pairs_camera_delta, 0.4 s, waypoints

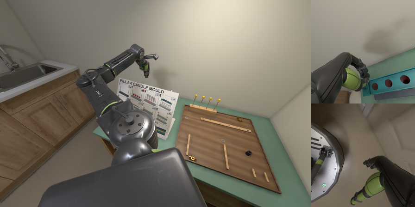R 196 985 383, -74 49 45, 67 61 43, 96, tips 15 -12 123, 21 106 124, 4 106 125, -13 107 122, -28 104 102. L -68 -213 775, 0 71 70, -17 69 -70, 12, tips 15 -31 124, 23 -58 125, 6 -59 125, -10 -43 56, -22 -41 51. Base. Head 73 42. Camera 1426, 0 -74 -67

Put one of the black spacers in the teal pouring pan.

R: position x=+0 y=+0 z=+0 rotation rx=+0.0 ry=-0.1 rz=+0.1 thumb thumb_x=+0 thumb_y=+0 thumb_z=+0 index index_x=+0 index_y=+0 index_z=+0 ring ring_x=+0 ring_y=+0 ring_z=+0 | L: position x=-68 y=+4 z=+17 rotation rx=+0.6 ry=+1.9 rz=+1.4 grip=-12 thumb thumb_x=+1 thumb_y=-9 thumb_z=-3 index index_x=-1 index_y=+6 index_z=-2 middle middle_x=+0 middle_y=+5 middle_z=-2 ring ring_x=+0 ring_y=+0 ring_z=+0 little little_x=+0 little_y=+0 little_z=+0 | base forward=+0 left=+0 turn_left=+0.0
